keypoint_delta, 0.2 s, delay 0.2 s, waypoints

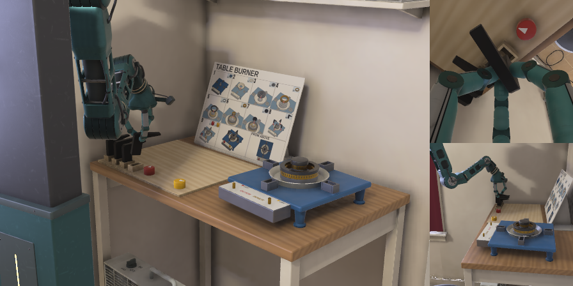R -231 520 1782, -6 99 14, -57 8 -82, 12, tips 0 -11 151, 17 10 154, -10 6 150. Base. Camera 646, 0 29 96, 100 0 0

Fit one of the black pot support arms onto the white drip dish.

R528498479474495507479491532t500505498i484491492m506496496 B500500500
